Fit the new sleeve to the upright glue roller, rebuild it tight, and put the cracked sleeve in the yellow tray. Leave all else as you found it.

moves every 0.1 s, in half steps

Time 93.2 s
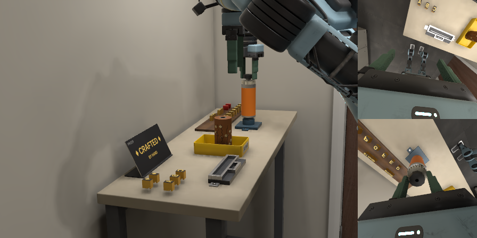C513 R564561683499600500566501424047e635517654 L532532515500600500524500597110e541500442

R500500500500396500500
R500500500500394500500
R500498500500394500500
R500500500500398500500
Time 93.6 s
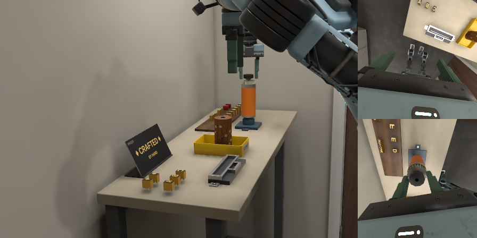C513 R564561683500600500600500502047e635519654 L532532515500600500524500597110e541500442

R498500500500412500500
R500500500500430500477
R500498500502460500500
R500500500500492500500
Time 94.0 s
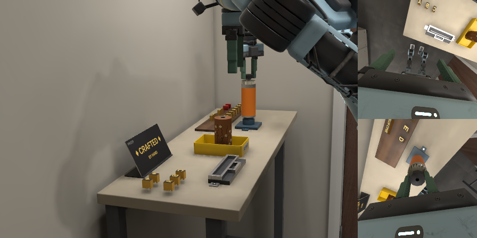C513 R564561683500600500591500542036e635520655 L532532515500600500524500597110e541500442

R500500500500530500500
R500500500500564500500
R500500500500590500500
R500500500500606500500
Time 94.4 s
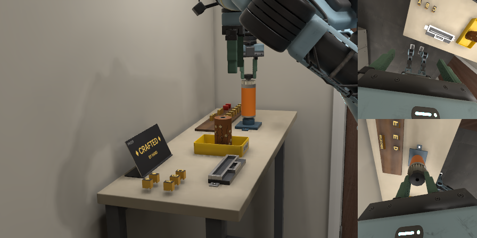C513 R564561683500600500600500493035e635519654 L532532515500600500524500597110e541500442

R500500500500612500500
R500500500500612500500
R502500500500612500500
R502500500500612500500
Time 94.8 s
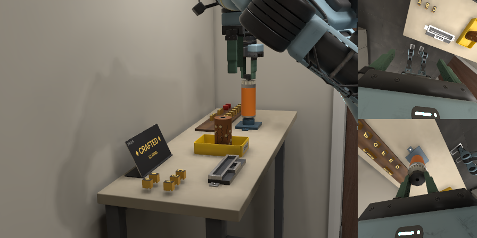C513 R564561683500600500562500421035e635517654 L532532515500600500524500597110e541500442

R502500500500612500500
R502500500500612500500
R502500500500612500500
R502500500500612500500e496482492
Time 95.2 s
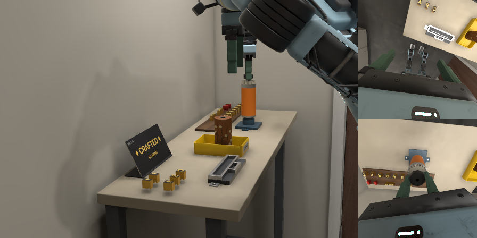C513 R564561683500600500484500401035e635515653 L532532515500600500524500597110e541500442

R502500500500612500500
R502500500500614500500
R502500500500614500500
R502500498500612500500
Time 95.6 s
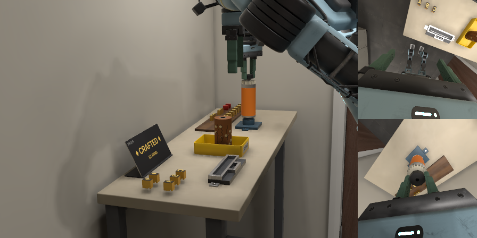C513 R564561683500600501416500446035e634511651 L532532515500600500524500597110e541500442

R502500498500612500500
R500500498500612500500e496478488
R500502498500612500500
R500502498500612500500
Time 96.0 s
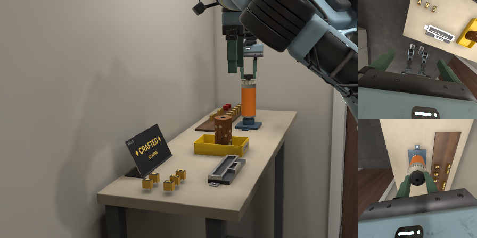C513 R564561683500600500403500526035e633507649 L532532515500600500524500597110e541500442

R500502498500612500500
R500502498500612500500e492474482
R500502498500612500500
R500502498500608500500
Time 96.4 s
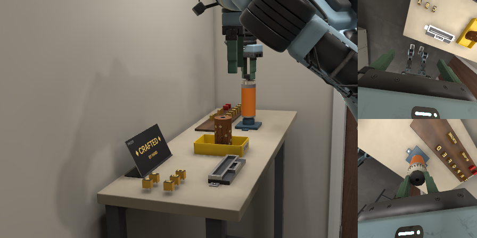C513 R564561683500600500454500589035e631502645 L532532515500600500524500597110e541500442

R500502500500586500500
R500502500500560500500
R500502500500532500500
hold
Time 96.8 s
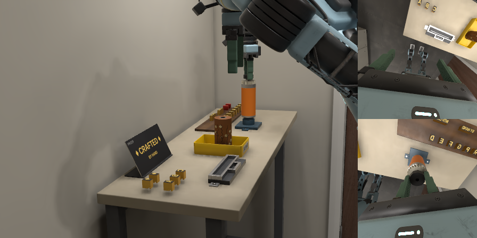C513 R564561683500600500490500599035e630500643 L532532515500600500524500597110e541500442

R500502500500502500500
hold
R500502500500498500512
R500502500500484500500
R500502500500464500500
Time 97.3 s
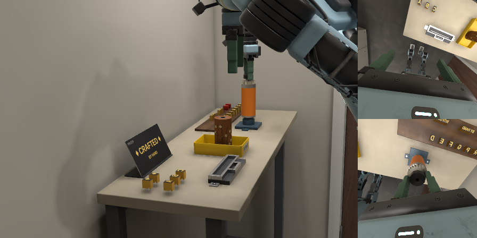C513 R564561683500600500486500599047e630500644 L532532515500600500524500597110e541500442

R498500500500434500500e506510506
R498498500500410502500
R500500500500398500500
R500500500500396500500
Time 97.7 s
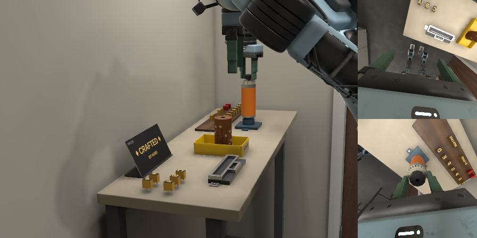C513 R564561683500600500432500574047e632503646 L532532515500600500524500597110e541500442

R500500500500394500500
R500500500500394500500
R500500500500394500500e504516510
R500500500500396500500
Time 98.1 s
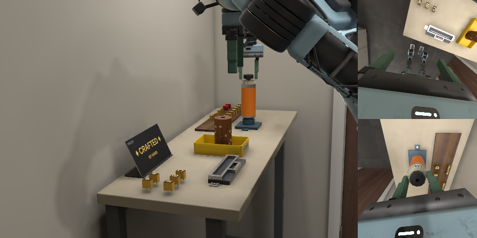C513 R564561683500600500400500504047e633508649 L532532515500600500524500597110e541500442

R500498500500394500500
R500500500500394500500
R500500500500394500500
R500502500500396500500
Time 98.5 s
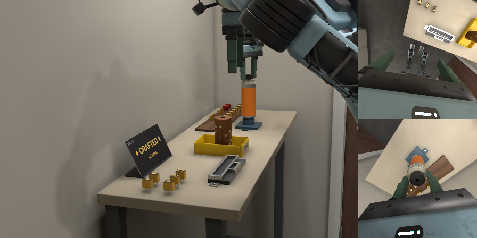C513 R564561683500600500426500433047e634512651 L532532515500600500524500597110e541500442

R500500500500394500500
R500500500500394500500
R500500500500394500500
R500500500500396500500
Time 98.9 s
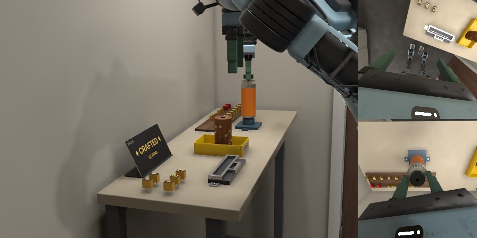C513 R564561683500600500495500400047e634515653 L532532515500600500524500597110e541500442

R500500500502396500500
R500500500500394500500
R500500500500394500500
R500500500500394500500
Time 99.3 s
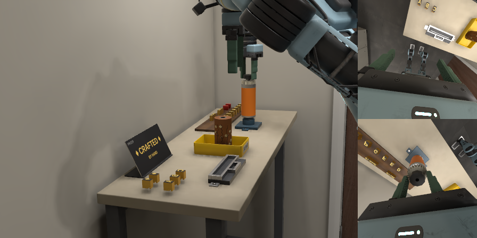C513 R564561683500600500566500425047e635518654 L532532515500600500524500597110e541500442

R500500500500394500500
R500500500500394500500
R500502500500396500500
R500500500500398500500
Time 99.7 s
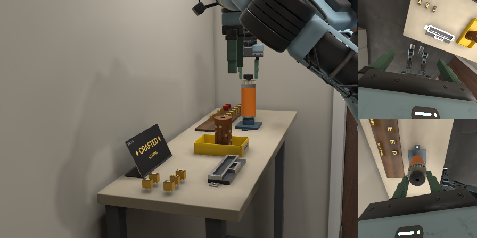C513 R564561683500600500600500494047e634520655 L532532515500600500524500597110e541500442

R500500500500410500500
R500500500500430500477
R500500500500460500500
R500500500500492502500
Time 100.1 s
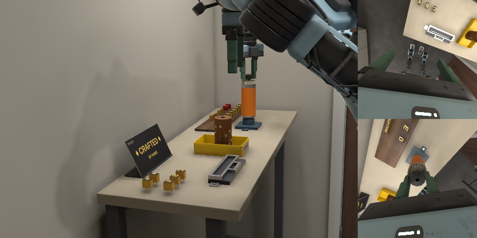C513 R564561683500600500590500544036e634521655 L532532515500600500524500597110e541500442

R500500500500530500500
R500500500500564500500
R500500500500590502500
R500500500500606500500
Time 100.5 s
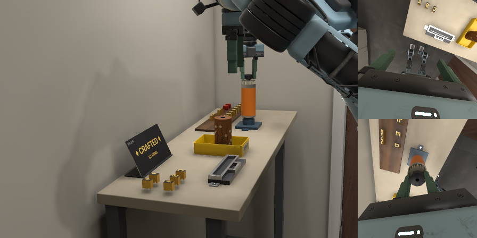C513 R564561683500600500600500505035e635520655 L532532515500600500524500597110e541500442

R500500500500612500500
R500500500500612500500
R500500500500614500500
R500500500500614500500
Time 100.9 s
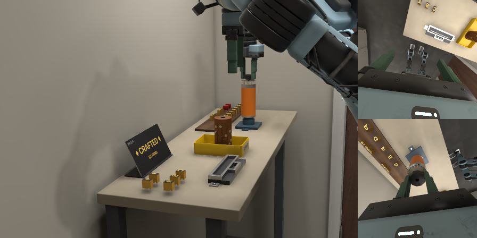C513 R564561683500600500571500429035e635518654 L532532515500600500524500597110e541500442

R500500500500612500500e500482492
R500500500500612500500
R500500500500612500500
R500500500500612500500
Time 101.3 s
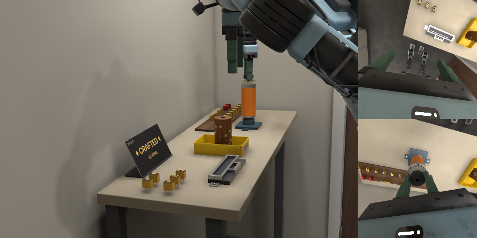C513 R564561683499600500496500400035e635515653 L532532515500600500524500597110e541500442

R500500500500612500500
R500500500500614500500
R500500500500612500500
R500500500500612500500
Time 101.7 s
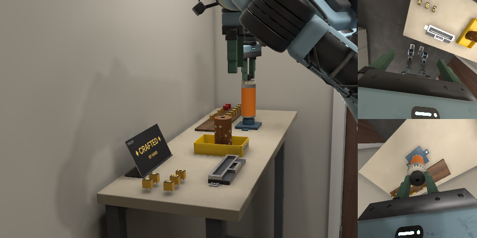C513 R564561683500600500423500436035e634512651 L532532515500600500524500597110e541500442

R500500500500612500500
R500500498500612500500
R500500498500612500500e494476486
R500500498500612500500
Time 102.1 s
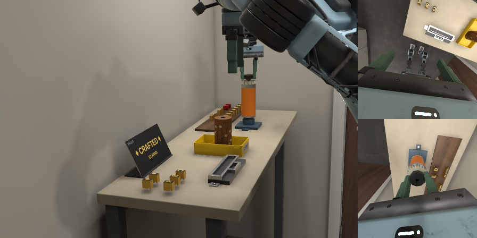C513 R564561683500600500401500514035e633508649 L532532515500600500524500597110e541501442

R500500500500614500500
R500500500500612500500
R500500500500612500500
R500500500500608500500e490474482
